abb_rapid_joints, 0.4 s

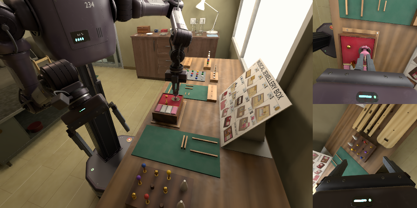R joints -15 4 -9 138 9 -88 29, 440 -182 230, 56 7 -82, -36 -88 -32, 110. L joints 77 74 -102 121 -70 -16 68, 343 298 113, 1 0 -100, 92 40 1, 8. Torso joints 779. Base. Camera 738 -290 550, -55 59 -59, 76 65 -5
T_ROB_R: MoveAbsJ [-15.1,4.5,-9.2,138.4,9.1,-88.2,28.7], vmax, fine, tool0;
T_ROB_R: g_MoveTo 110.0;
T_ROB_L: MoveAbsJ [76.8,73.9,-102.0,121.4,-69.9,-16.1,68.3], vmax, fine, tool0;
T_ROB_L: g_MoveTo 8.4;
Set_torso [779.2];
Set_base [0.0,0.0,0.0];

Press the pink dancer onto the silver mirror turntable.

T_ROB_R: MoveAbsJ [-15.3,4.5,-9.2,138.4,9.1,-88.1,28.6], vmax, fine, tool0;
T_ROB_L: MoveAbsJ [76.8,73.8,-102.1,121.4,-70.0,-16.2,68.5], vmax, fine, tool0;
T_ROB_L: g_MoveTo 22.5;
